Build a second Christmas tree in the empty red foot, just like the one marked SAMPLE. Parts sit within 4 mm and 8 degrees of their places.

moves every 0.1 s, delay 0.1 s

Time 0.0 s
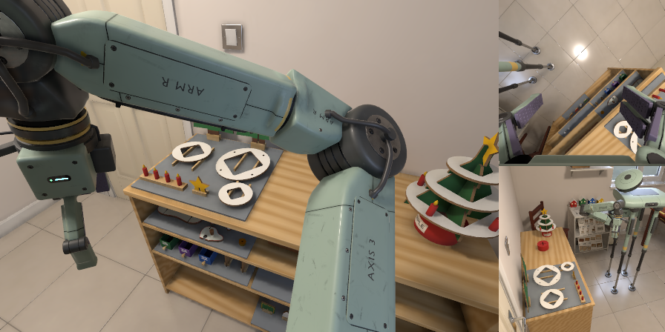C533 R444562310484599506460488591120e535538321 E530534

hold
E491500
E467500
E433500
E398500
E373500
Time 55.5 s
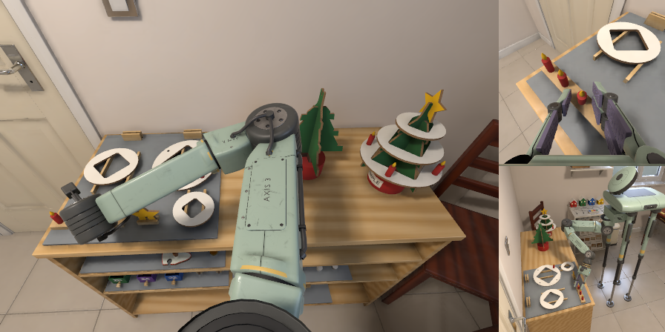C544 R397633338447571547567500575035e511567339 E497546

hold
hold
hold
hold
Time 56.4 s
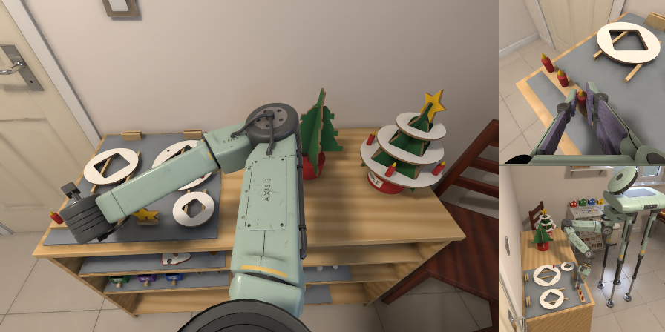C544 R397633338447571547567500575015e511567339 E497546

R500481500e502485498
R500481500e500484497
R500486500
R500493500
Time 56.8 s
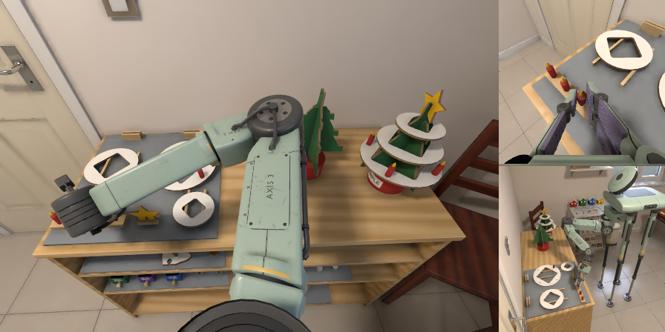C544 R397626338447571547567500574015e512562338 E497546

hold
hold
hold
R503500507
R508500516500500499500
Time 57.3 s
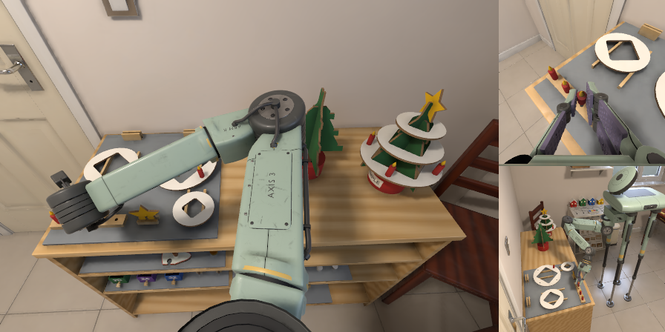C544 R397624338447571547567500575015e512560338 E497546

R515500531501500499500
R520499543501500498500e525493493
R523499550501500498500e527492492
R525499553502501498500e525490491
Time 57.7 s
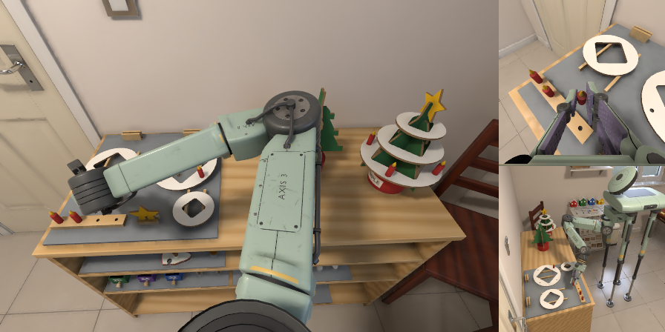C544 R402624349449571548567498574015e520559336 E497546

R526500555502501498500
R525499555502500498500
R525498555502500498500
R526499554502500498500e509494495
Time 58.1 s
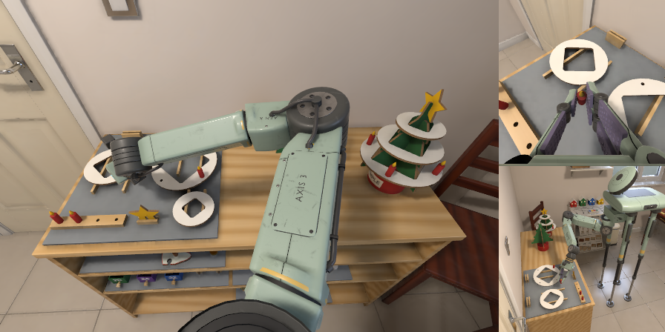C544 R412624371451572550567495574015e529556333 E497546

R526500553502501498500e506493496
R525499554502501498500
R523501550501500498500
R520504546501500498500
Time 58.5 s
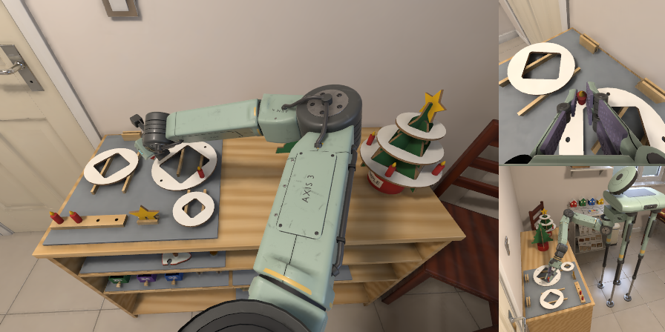C544 R422624393453572551567491574015e532554331 E497546

R511510530
R502514517
R498511505
hold
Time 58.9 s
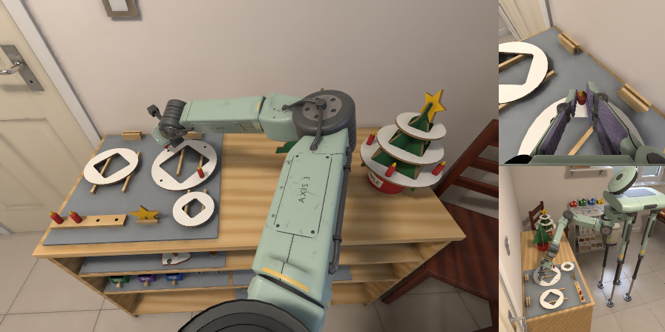C544 R427627407454572552567489574015e531558332 E497546

hold
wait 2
R500501500
hold
R500503499
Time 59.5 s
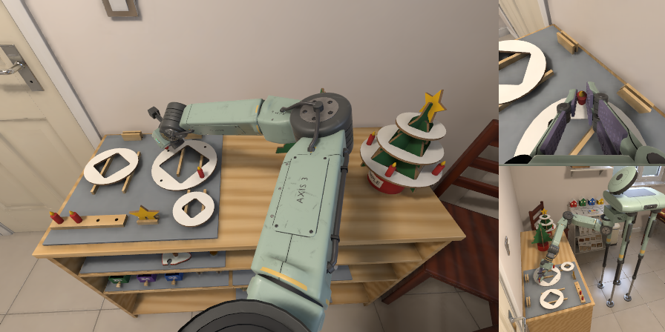C544 R427628407455572552567489573015e530559333 E497546

R500504499501500499500
R500505499
R500505500
R500505500
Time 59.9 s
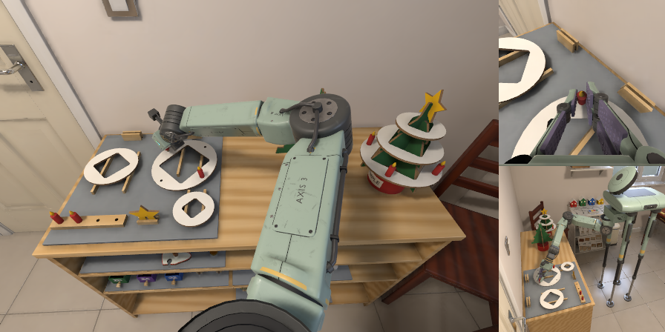C544 R427630407455572553567488573015e530559333 E497546

R500505501
R501505500
R501504500
hold
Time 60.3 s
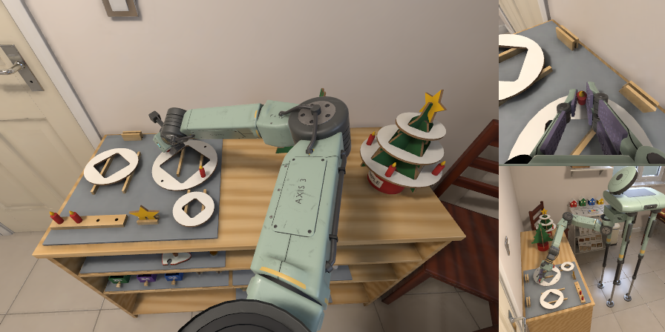C544 R427632407455572553567488573015e530561333 E497546

hold
hold
R500500500500500500513
hold
hold
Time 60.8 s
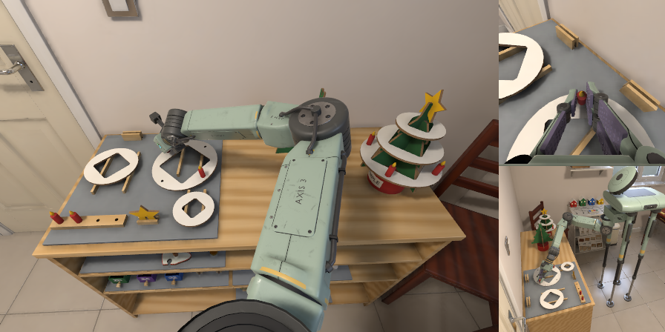C544 R427632407455572553567488573016e530561333 E497546

hold
hold
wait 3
R501497499
R502492497
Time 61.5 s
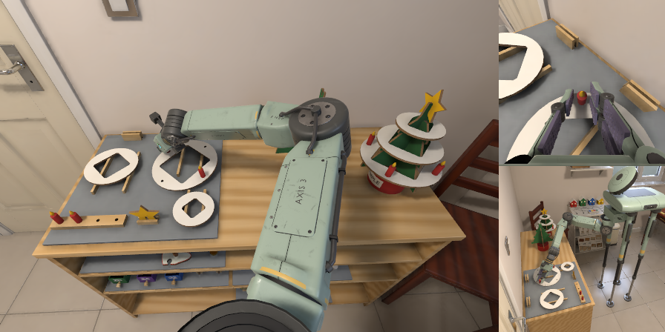C544 R427632407455572553567488573028e530561333 E497546

R505485494
R508479492e510482492
R513477492498500499500
R517477494496501497500
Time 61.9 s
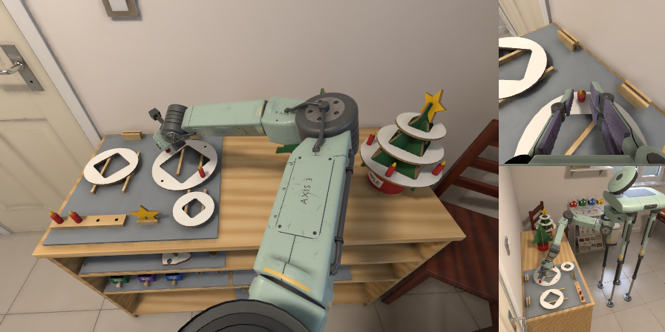C544 R429627405455572553567488573028e533557331 E497546

R526482499493501493500
R533487504491501489538
R539489508489501487500
R539489508488501487500
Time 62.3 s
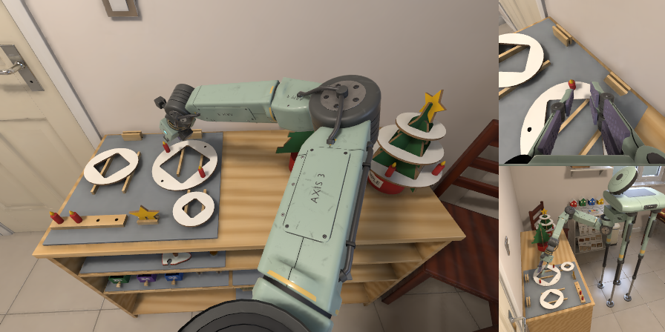C544 R439619404463580547567488573028e536549328 E497546

R538490507488501488500
R536491506488501488500
R527493505491501491500
R517495503495501494500
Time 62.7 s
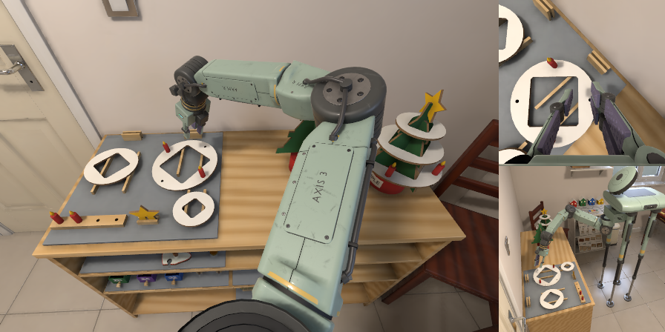C544 R455615407478592534566489574034e535546327 E497546

R508498502498501496500
R503500501499500498500
hold
hold
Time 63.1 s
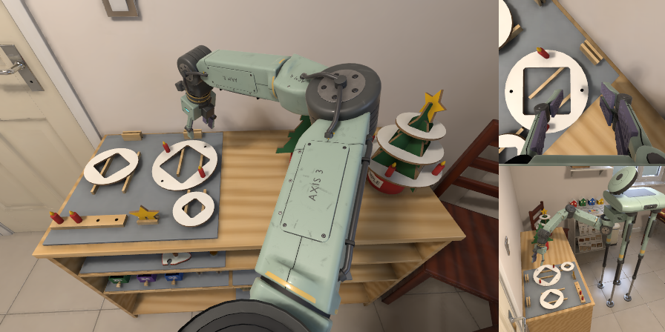C544 R459614408484594529566488574066e533545327 E497546

R499505501
R498512503
R497521504499499500500
R498528505
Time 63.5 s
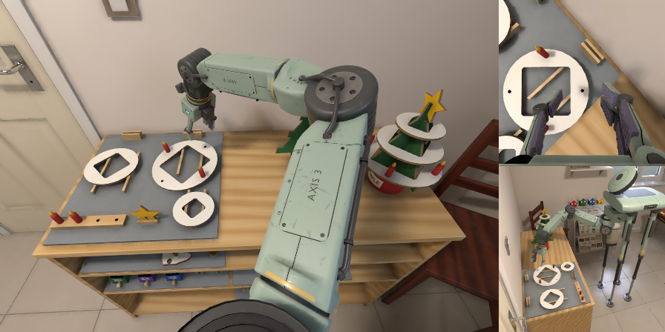C544 R459616409484594529566488575066e533546328 E497546

R499532503500499500500
R499531502
R500525500
R500517500
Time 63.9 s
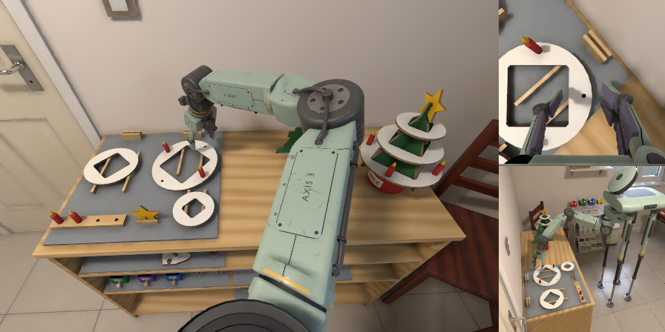C544 R458628410483595528565489576066e532553331 E497546

R500511499
R500507500
hold
hold
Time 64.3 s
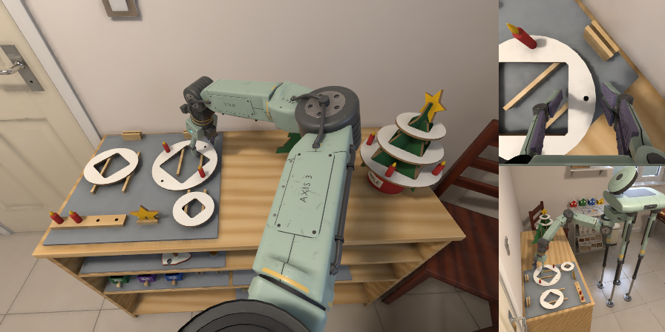C544 R458634410483594528565489576066e532555331 E497546

R500500500500500500473
hold
hold
hold
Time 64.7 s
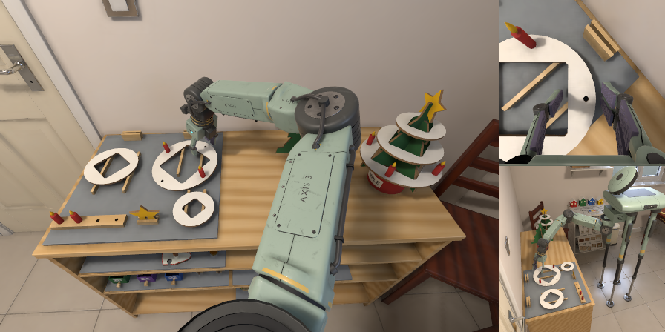C544 R458634410483594528565489576063e532555331 E497546

hold
hold
hold
hold
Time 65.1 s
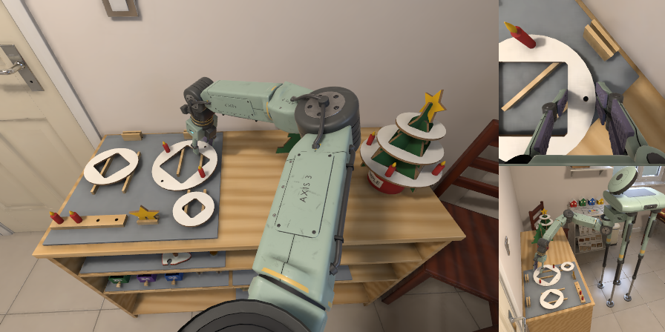C544 R458634410483594528565489576047e532555331 E497546

R500499500500500500490
R500496500
R500491500499500501500
R500483500498500503500
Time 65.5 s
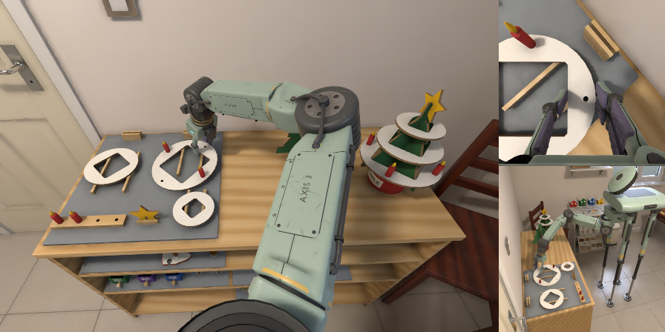C544 R458633410483594528565489576047e532555331 E497546

R500476500496499506500
R499476499495499507500
R500482500496500506500
R500490500498500504500
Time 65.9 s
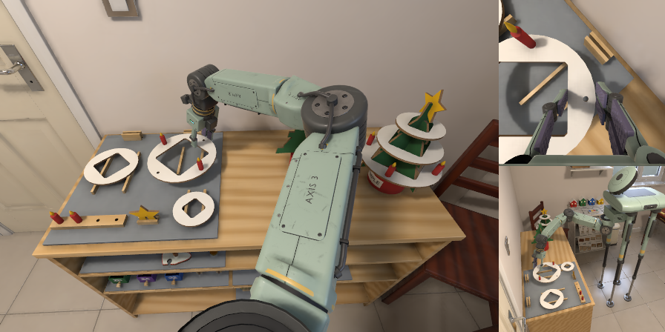C544 R458625410477594524564497576047e534554330 E497546

R500496500499500502500
hold
R499501500
hold
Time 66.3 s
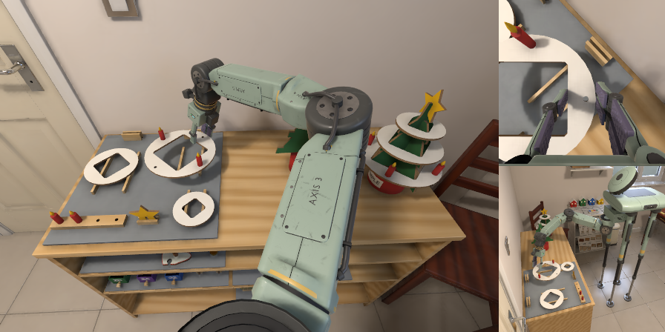C544 R458622410474594522565500576047e535555330 E497546

hold
hold
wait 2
R505495499500503500500
R512488497500506500500
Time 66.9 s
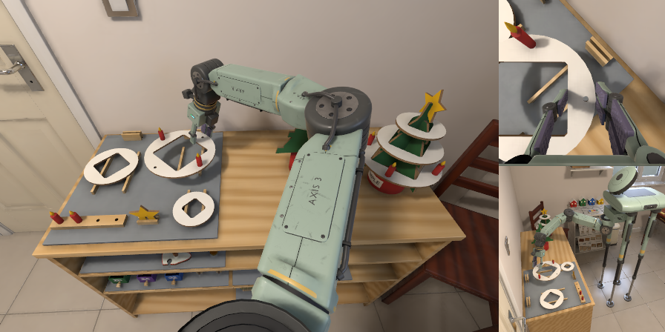C544 R458623410474594522565500576047e535555330 E497546

R524477494500510500500
R533468490500514500500
R539462489499516500500e527482478
R541461488499517500500e529494479
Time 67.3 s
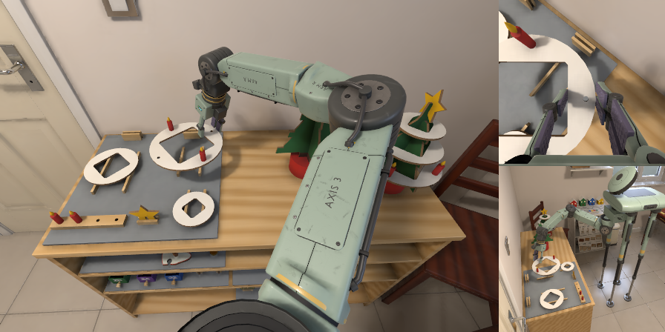C544 R469612407478594527576500565047e541547324 E497546

R544460489499519500500e529499479
R543461489499519500500e526498479
R543461488499519500500e523499481
R545462488499520499500e521497480
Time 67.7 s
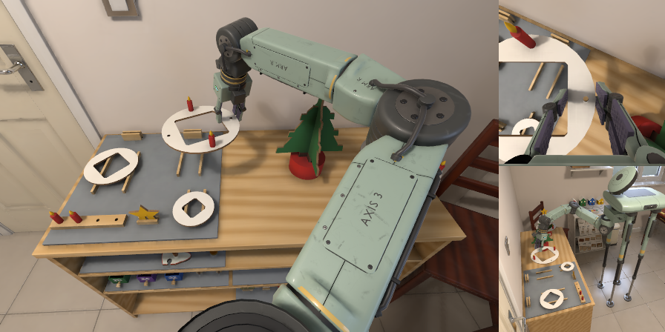C544 R486596402485594531590501543047e553545316 E497546

R545464488499520499500e519499481
R546465488499520500500e517497481
R546467487500520500500e516499482
R548467487500520499500e514495481
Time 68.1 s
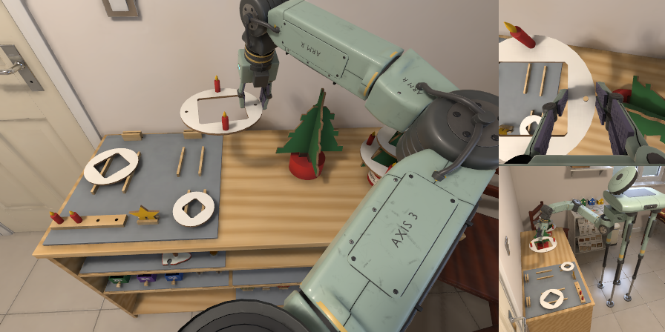C544 R505581397494594534599501516047e561544307 E497546

R547470487499520499500
R547473487499521500500
R546478487499521500500
R546481487500520500500
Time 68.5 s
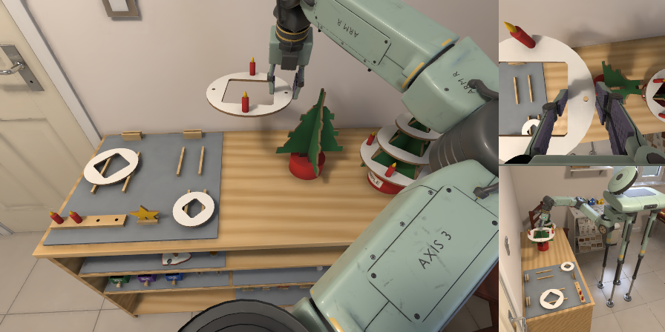C544 R524569392504594534599500487047e566540299 E497546

R547485487500520500500
R546489487500520500500
R547493487499520499500
R545497487499520499500
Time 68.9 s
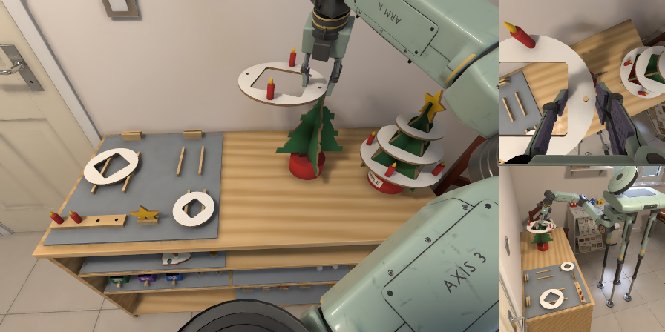C544 R543564386513594531591501459047e569536290 E497546

R544502488500519500500
R541505488500518500500
R531505491500514500500
R520503494500509499500
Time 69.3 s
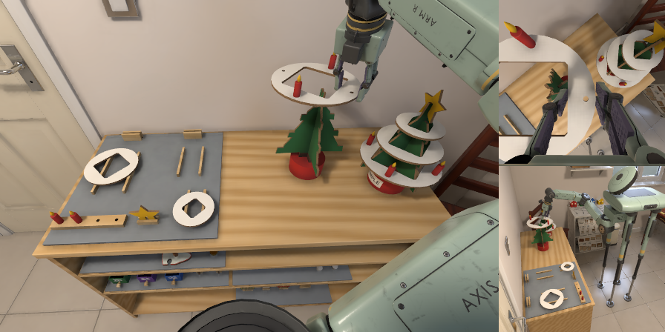C544 R560565381521594526578500437047e572535284 E497546

R510501497500504499500
hold
hold
hold
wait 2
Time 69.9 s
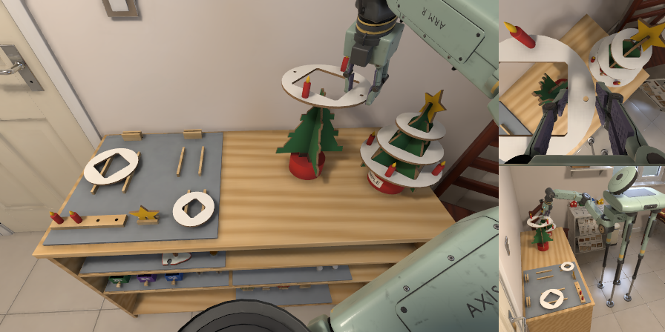C544 R564565380523594525574499433047e573534282 E497546

hold
R500499501
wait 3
R500505499
R500511499
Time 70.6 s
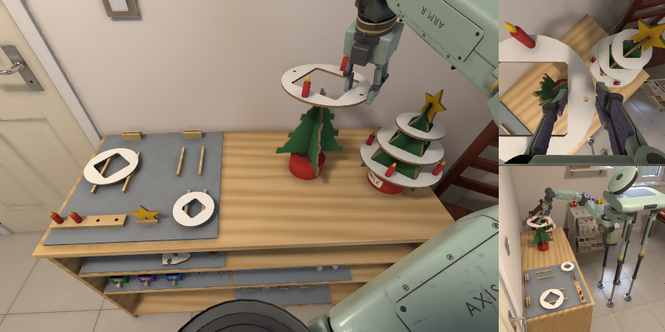C544 R564565381523594525574499433047e573534282 E497546

R500520499
R499528500
R500536500
R500539500
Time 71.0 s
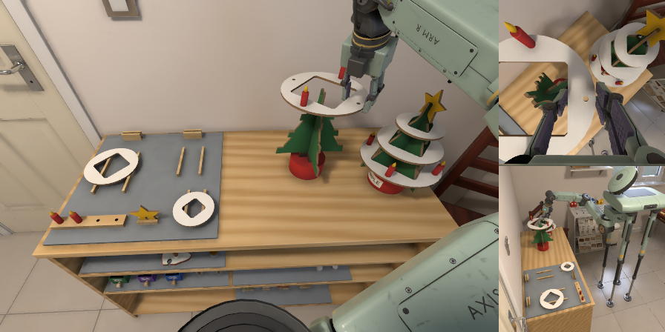C544 R564572380523594525574499433047e575537281 E497546

R500541499501500501500e511522497
R500540500
R500541500
R500541500
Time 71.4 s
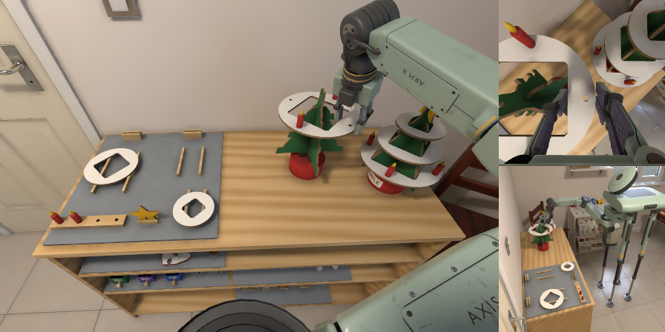C544 R564589380523594526574500433047e579545280 E497546

R500541499
R500539500500500500500
R500535500
R500528500
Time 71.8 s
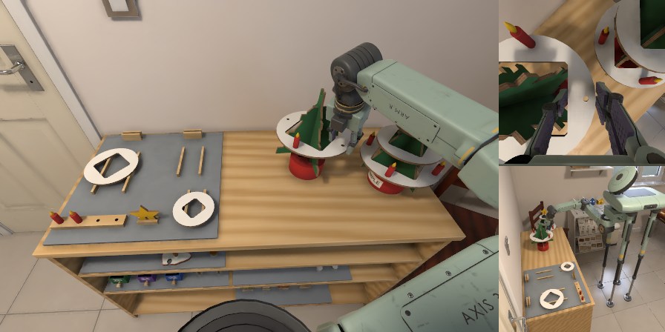C544 R564606380523594525574500433047e581553280 E497546

R500521499
R499515499
R500510500
R500506500
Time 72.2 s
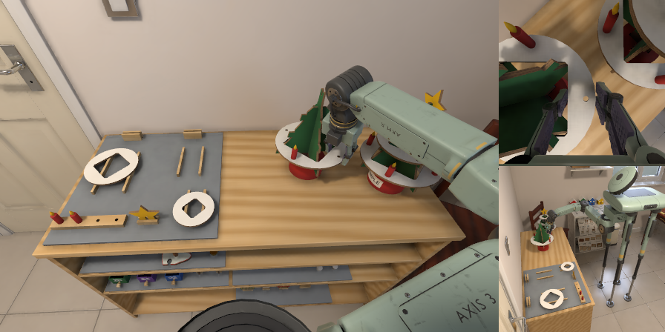C544 R564615380523594525574500433047e582557280 E497546

R500503500
R500501500
hold
hold
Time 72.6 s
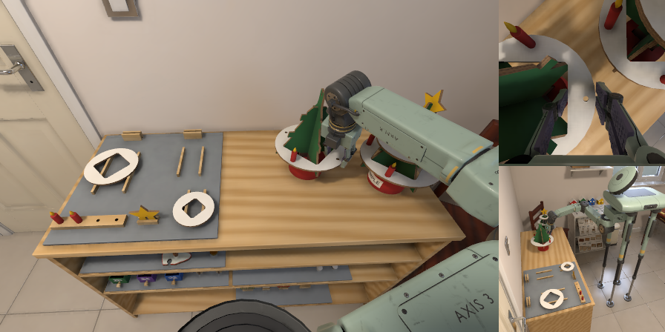C544 R564617380523594525574500433047e582558280 E497546

hold
R500500500500500500510
R500500500500500500507
hold
hold
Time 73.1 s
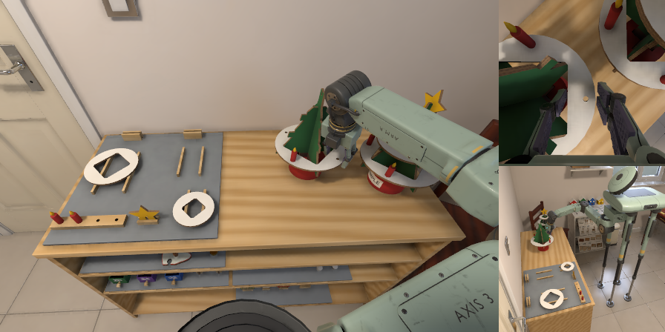C544 R564617380523594525574500433054e582558280 E497546

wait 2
R500495500
R500488500
R500474500
R500464500
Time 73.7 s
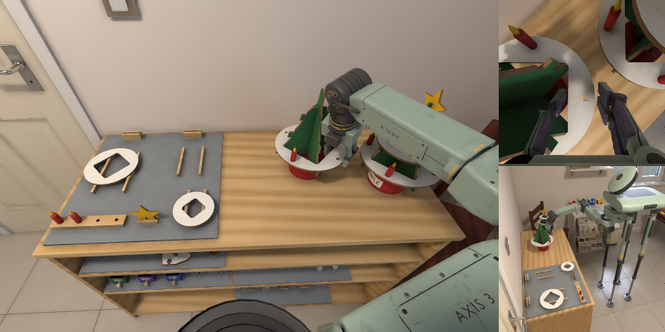C544 R564615380523594525574500433054e582557280 E497546

R502458498
R504459496
R510466488
R510475480500499499500
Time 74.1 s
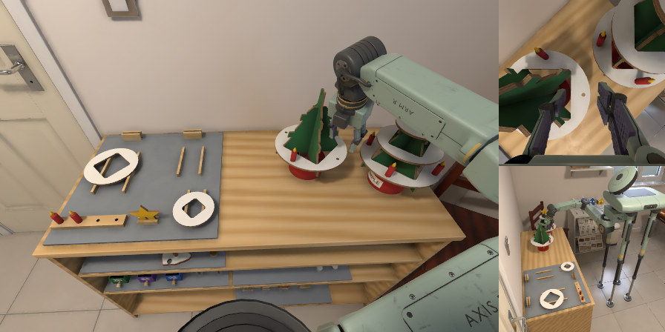C544 R565599379523594525574500433054e581550279 E497546

R494486473501496499500
R472493472502494499482
R456498473502492498500
R450500474501492498500e501496490
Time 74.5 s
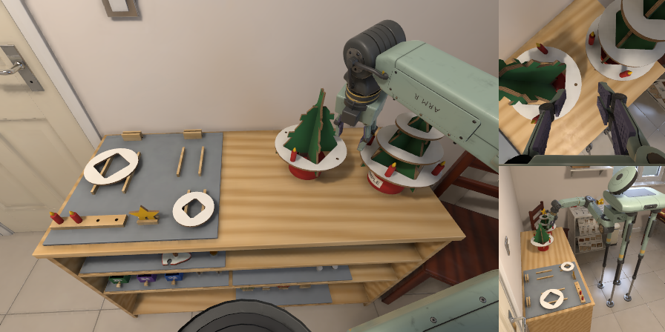C544 R562592370523593528577501436053e582546269 E497546

R448501475501492499500
R447502476502491499500
R445504478502491499500e498498505
R445505480502491499500e500510517
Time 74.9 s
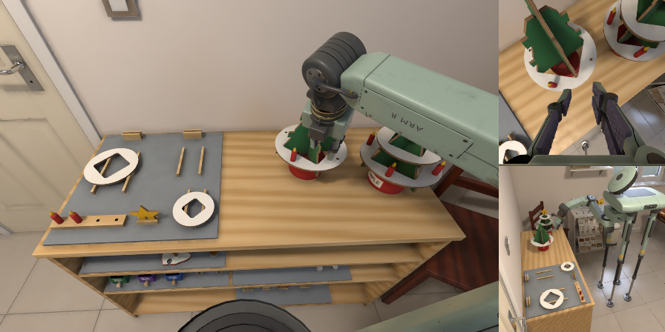C544 R541591359522592534584500446036e582544266 E497546

R444506482502491499500e498511525
R444507483502491499500
R443508484502491499500
R443509486502490500500
